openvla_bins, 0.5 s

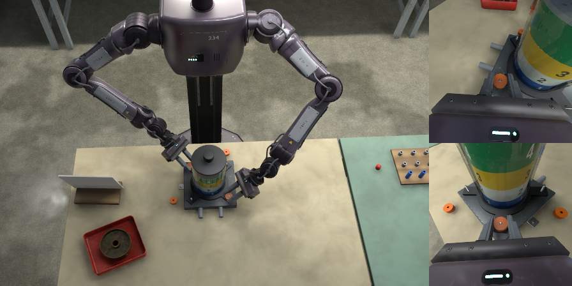R -98 90 1836, 63 72 30, -58 69 -44, 28. L 57 208 1759, -72 56 40, -33 -79 51, 27. Base. Camera 1643, 0 -54 -84

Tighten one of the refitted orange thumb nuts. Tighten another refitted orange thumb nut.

128 128 129 128 152 166 0 128 128 128 128 153 165 0 128 128 128
